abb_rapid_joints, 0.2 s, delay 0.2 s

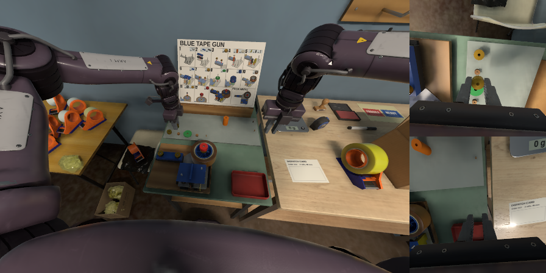R joints 129 39 -124 104 -75 26 -30, 485 -206 1042, 0 0 -100, 0 -100 0, 16. L joints 111 27 -128 82 -65 22 54, 563 191 940, 0 0 -100, 100 0 0, 24. Torso joints 735. Base. Head 6 53. Camera 132 8 1438, 60 6 -80, 10 -100 0
T_ROB_R: MoveAbsJ [128.7,39.2,-124.4,104.3,-74.8,26.0,-30.4], vmax, fine, tool0;
T_ROB_R: g_MoveTo 16.2;
T_ROB_L: MoveAbsJ [111.5,26.9,-127.7,82.5,-64.5,22.4,54.2], vmax, fine, tool0;
T_ROB_L: g_MoveTo 23.7;
Set_torso [734.9];
Set_base [0.0,0.0,0.0];
Set_head [5.7,52.6];

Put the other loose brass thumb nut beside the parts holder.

T_ROB_R: MoveAbsJ [128.7,39.2,-124.4,104.2,-74.8,26.0,-30.4], vmax, fine, tool0;
T_ROB_L: MoveAbsJ [110.6,27.1,-127.2,82.5,-64.4,21.4,54.3], vmax, fine, tool0;
T_ROB_L: g_MoveTo 14.6;
Set_head [5.8,52.6];
